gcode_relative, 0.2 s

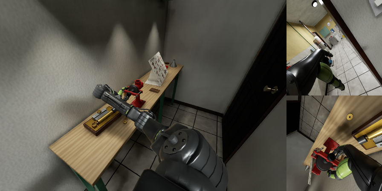R 504 -601 184, 0 -100 0, -1 0 -100, 55, tips 15 14 124, 26 88 125, 6 80 126, -10 40 66, -21 39 60. L 533 332 343, 46 1 -89, -89 -1 -46, 72, tips 15 13 123, 15 -106 124, 6 -43 74, -10 -40 66, -22 -39 59. Base. Head -60 34. Camera 67 -78 612, 41 -72 -56, -87 -50 0

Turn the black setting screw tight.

T1 G91 G1 X-7.8 Y1.1 Z-11.2 A0.0 B0.0 C0.0 S48.7
T1 M100 (index) 0.2 -2.4 0.0
T1 M100 (middle) 0.3 0.1 -0.3
T2 G91 G1 X0.4 Y0.7 Z-0.3 A0.0 B0.0 C0.0 S72.3
M100 (base) 0.1 -0.1 0.1
